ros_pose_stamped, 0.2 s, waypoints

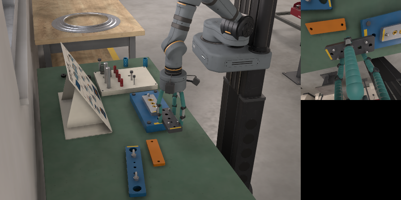R 342 298 98, -1 1 -100, 57 -82 -1, 79. Base. Camera 685 1518 879, -18 -86 -48, -98 20 1
pose: {position: {x: 0.3418, y: 0.2979, z: 0.0977}, orientation: {x: -0.954, y: -0.298, z: 0.001, w: 0.005}}
gripper: {position: 0.0787}
base: {forward: 0.0000, left: 0.0000, turn_left: 0.000}

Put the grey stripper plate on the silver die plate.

pose: {position: {x: 0.3468, y: 0.2446, z: 0.1026}, orientation: {x: -0.955, y: -0.297, z: 0.000, w: 0.001}}
gripper: {position: 0.0692}
